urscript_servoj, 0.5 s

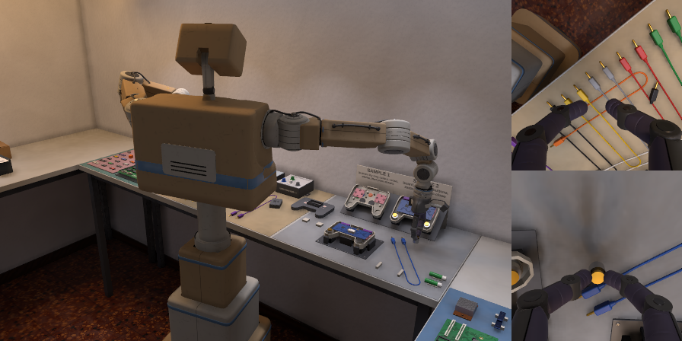R joints 93 74 -122 62 -63 14 -85, 295 -647 51, 0 0 -100, -97 23 0, 11, tips 0 -13 146, 0 15 147. L joints 111 50 -118 125 -73 3 24, 317 315 141, 0 0 -100, 75 66 0, 18, tips 0 18 146, 0 -17 146. Torso joints 582. Base. Camera -1162 -710 793, 85 40 -35, 42 -91 0
servoj([1.6270, 1.2943, -2.1318, 1.0890, -1.1061, 0.2427, -1.4888]) # right
rq_move(232) # right
set_thumb([0.000, -0.013, 0.146]) # right
set_index([0.000, 0.015, 0.147]) # right
servoj([1.9328, 0.8671, -2.0582, 2.1831, -1.2666, 0.0607, 0.4160]) # left
rq_move(218) # left
set_thumb([0.000, 0.018, 0.146]) # left
set_index([0.000, -0.017, 0.146]) # left
set_torso([0.582])
set_base([0.000, 0.000, 0.0000])

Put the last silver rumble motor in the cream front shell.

servoj([1.7875, 1.6045, -2.0030, 1.8216, -1.3541, -0.0638, -1.1223]) # right
rq_move(255) # right
set_thumb([0.000, -0.010, 0.145]) # right
set_index([0.000, 0.010, 0.145]) # right
servoj([1.9321, 0.8659, -2.0582, 2.1800, -1.2662, 0.0615, 0.4142]) # left
set_thumb([0.000, 0.017, 0.146]) # left
set_base([0.000, 0.000, 0.0005])
